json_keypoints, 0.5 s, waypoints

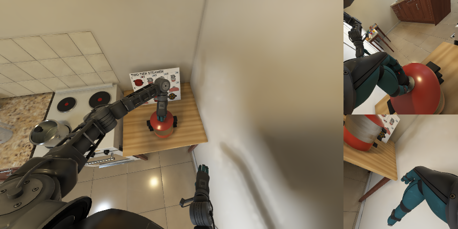R 267 -132 988, 16 -15 -98, 97 20 13, 96, tips 15 -12 123, 21 106 124, 4 106 125, -13 107 122. L 496 236 1051, 1 -1 -100, 92 40 0, 28, tips 16 -25 124, 24 -69 125, 6 -67 125, -10 -43 55. Base. Head 25 63. Camera 217 27 1749, 41 19 -89, 43 -90 0
{"right": {"points": [247.6, -113.7, 1104.8, 210.8, -143.4, 980.2, 323.4, -119.7, 995.3], "thumb": [15.0, -12.0, 123.1], "index": [21.1, 105.7, 124.2], "middle": [4.0, 106.4, 125.3], "ring": [-12.5, 106.7, 121.6]}, "left": {"points": [494.9, 237.8, 1170.9, 517.8, 245.8, 1050.9, 473.6, 226.5, 1050.9], "thumb": [15.7, -24.8, 123.8], "index": [24.0, -68.6, 125.3], "middle": [6.1, -67.4, 124.8], "ring": [-9.9, -43.3, 55.5]}, "base": [0.0, 0.0, 0.000], "head": [0.441, 1.100]}

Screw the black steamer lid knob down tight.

{"right": {"points": [247.2, -114.2, 1104.0, 210.4, -143.9, 979.4, 322.9, -120.2, 994.5], "index": [21.1, 105.6, 124.3], "ring": [-12.6, 106.7, 121.6]}, "left": {"points": [493.9, 236.1, 1168.9, 510.6, 237.6, 1048.9, 477.2, 232.9, 1048.9], "thumb": [13.7, -43.8, 118.8], "index": [22.5, -57.3, 122.3], "middle": [6.3, -58.1, 121.7], "ring": [-9.9, -43.3, 55.4]}}
